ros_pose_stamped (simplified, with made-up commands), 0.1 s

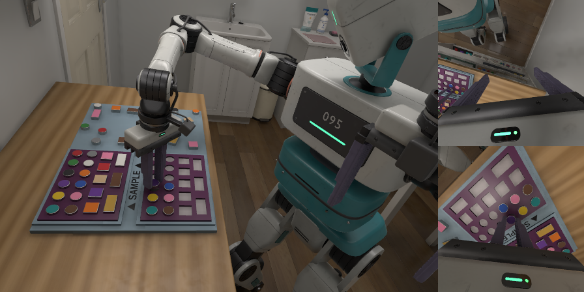R 462 -214 47, 0 0 -100, 95 31 0, 25. L 320 220 264, 0 0 -100, 0 100 0, 128. Base. Camera 690 287 562, -53 -62 -58, -82 55 15
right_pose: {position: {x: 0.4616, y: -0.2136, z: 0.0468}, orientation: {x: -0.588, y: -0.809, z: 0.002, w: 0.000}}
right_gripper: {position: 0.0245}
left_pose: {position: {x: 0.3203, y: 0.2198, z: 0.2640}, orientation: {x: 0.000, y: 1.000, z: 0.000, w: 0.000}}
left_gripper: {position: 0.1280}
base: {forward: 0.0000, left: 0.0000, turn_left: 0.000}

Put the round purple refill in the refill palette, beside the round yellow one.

right_pose: {position: {x: 0.4620, y: -0.2133, z: 0.0450}, orientation: {x: -0.588, y: -0.809, z: 0.001, w: 0.000}}
right_gripper: {position: 0.0146}
left_pose: {position: {x: 0.3205, y: 0.2199, z: 0.2639}, orientation: {x: 0.000, y: 1.000, z: 0.000, w: 0.000}}
